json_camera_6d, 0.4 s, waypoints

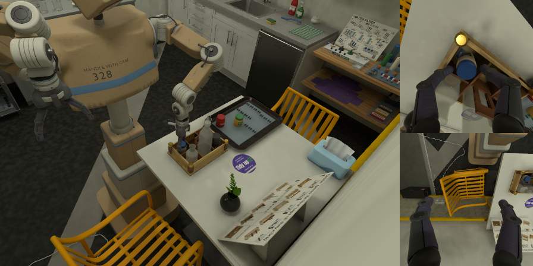R -399 -21 739, -6 69 72, 77 -43 48, 126, tips 0 -74 146, 0 74 147. L -88 54 1212, -6 69 72, 19 -70 69, 52, tips 0 35 146, 0 -34 146. Base. Camera 1947, 6 -69 -72
{"right": {"position": [-0.399, -0.021, 0.739], "rotation": [-0.638, -0.580, 0.507, 0.768, -0.427, 0.477], "gripper": 0.126, "thumb": [0.000, -0.074, 0.146], "index": [0.000, 0.074, 0.147]}, "left": {"position": [-0.088, 0.054, 1.212], "rotation": [-0.980, -0.180, 0.090, 0.191, -0.698, 0.690], "gripper": 0.052, "thumb": [0.000, 0.035, 0.146], "index": [0.000, -0.034, 0.146]}, "base": [0.000, 0.000, 0.000]}

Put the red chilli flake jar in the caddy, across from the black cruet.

{"right": {"position": [-0.399, -0.022, 0.739], "rotation": [-0.638, -0.580, 0.507, 0.768, -0.427, 0.478], "gripper": 0.126, "thumb": [0.000, -0.074, 0.146], "index": [0.000, 0.074, 0.147]}, "left": {"position": [-0.088, 0.050, 1.209], "rotation": [-0.980, -0.180, 0.090, 0.192, -0.698, 0.690], "gripper": 0.059, "thumb": [0.000, 0.038, 0.146], "index": [0.000, -0.037, 0.146]}, "base": [0.000, 0.000, 0.000]}
